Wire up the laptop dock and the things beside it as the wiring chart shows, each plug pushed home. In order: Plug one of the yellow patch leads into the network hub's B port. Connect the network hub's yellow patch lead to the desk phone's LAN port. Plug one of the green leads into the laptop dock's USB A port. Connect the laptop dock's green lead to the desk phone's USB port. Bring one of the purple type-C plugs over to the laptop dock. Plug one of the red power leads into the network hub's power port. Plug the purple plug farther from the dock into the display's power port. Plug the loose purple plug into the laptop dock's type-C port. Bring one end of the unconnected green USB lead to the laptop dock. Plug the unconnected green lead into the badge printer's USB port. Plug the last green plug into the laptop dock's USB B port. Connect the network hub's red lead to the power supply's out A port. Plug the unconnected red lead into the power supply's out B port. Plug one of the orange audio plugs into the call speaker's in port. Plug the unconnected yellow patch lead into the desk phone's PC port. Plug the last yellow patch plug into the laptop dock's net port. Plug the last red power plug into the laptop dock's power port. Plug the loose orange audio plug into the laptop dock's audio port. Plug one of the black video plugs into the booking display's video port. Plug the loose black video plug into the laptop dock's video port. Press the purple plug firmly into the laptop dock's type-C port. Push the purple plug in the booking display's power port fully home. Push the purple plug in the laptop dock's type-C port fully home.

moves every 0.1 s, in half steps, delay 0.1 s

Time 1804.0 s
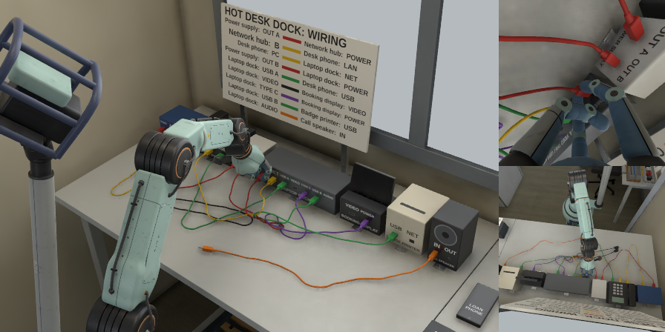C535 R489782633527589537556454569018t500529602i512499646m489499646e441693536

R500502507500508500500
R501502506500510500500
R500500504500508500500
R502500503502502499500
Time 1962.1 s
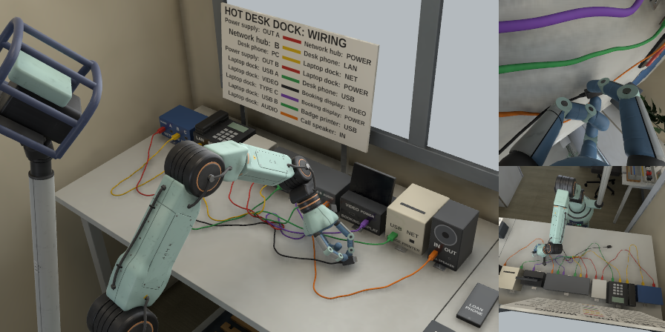C535 R538789547541573445541431440031t500529602i519506643m503523636e458699531

R500506500482510501500
R500504500484510500500
R498506501485510502500
R498504501487508501500
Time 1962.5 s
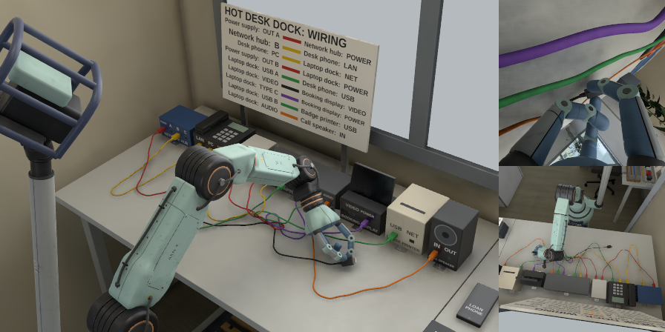C535 R538789547535565432537424447031t500528602i519506643m503523636e462706537

R501502502491504501500
hold
R500500500
hold
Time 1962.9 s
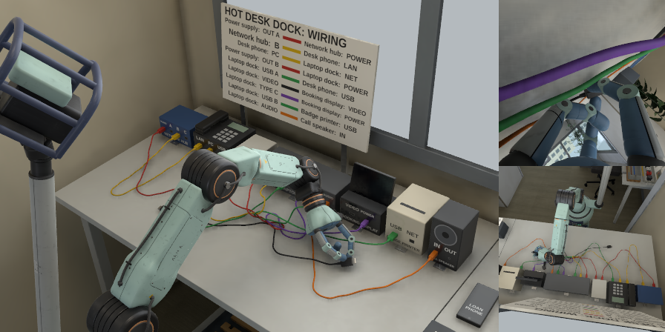C535 R538790547532560427536421450031t500529602i519506643m503523636e464710540

hold
Ri504502500m491506502
Ri506505500m486503500
Ri508506501m485499499
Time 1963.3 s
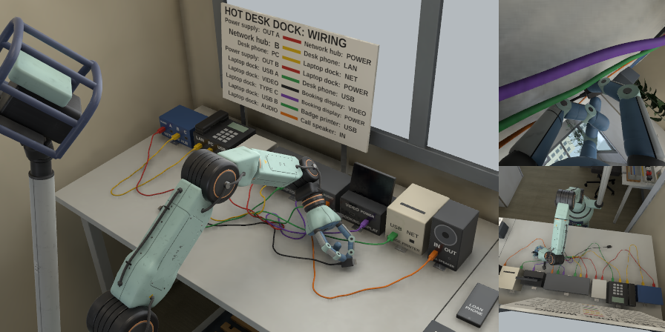C535 R538790547532560427536421450034t500529602i520507643m499525637e464710540

Ri501503502m477500505
Ri496500503m482497509
Ri494499503m490495507
Rm495494505
